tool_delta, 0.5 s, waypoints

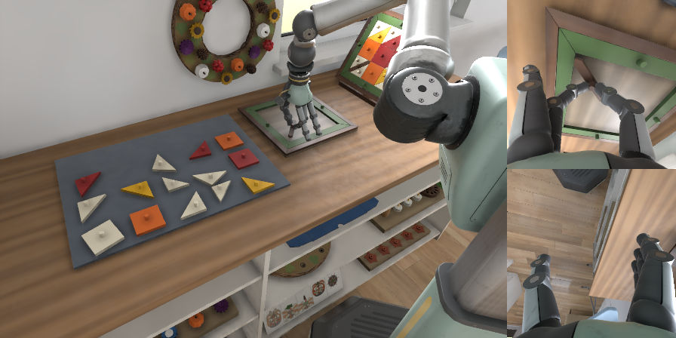R 742 399 777, 1 100 -1, -75 1 67, 126, tips 0 -75 145, 23 74 147, 0 74 147, -23 74 147. L 146 592 887, 1 100 0, -67 0 74, 7, tips 0 14 145, 23 -84 143, 0 -11 146, -23 -88 141. Base. Camera 646, 2 67 74, 100 -3 0

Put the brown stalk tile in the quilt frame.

R500500500500500500500 L502499517500500500493t500498499i500499499m500503499r500499500 B500500500
